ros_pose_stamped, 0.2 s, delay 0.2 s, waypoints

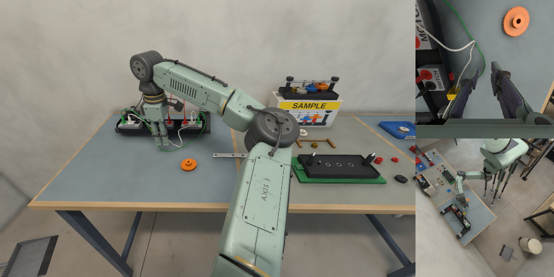R 724 159 70, 0 -1 -100, -100 5 0, 26. Base. Head 0 38. Camera 242 0 441, 79 0 -61, 0 -100 0
pose: {position: {x: 0.7240, y: 0.1587, z: 0.0698}, orientation: {x: 0.691, y: -0.723, z: 0.003, w: 0.001}}
gripper: {position: 0.0262}
base: {forward: 0.0000, left: 0.0000, turn_left: 0.000}
head: {pan: -0.001, tilt: 0.661}

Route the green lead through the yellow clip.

pose: {position: {x: 0.7240, y: 0.1587, z: 0.0398}, orientation: {x: 0.695, y: -0.719, z: 0.004, w: 0.002}}
gripper: {position: 0.0201}
base: {forward: -0.0001, left: -0.0005, turn_left: 0.000}
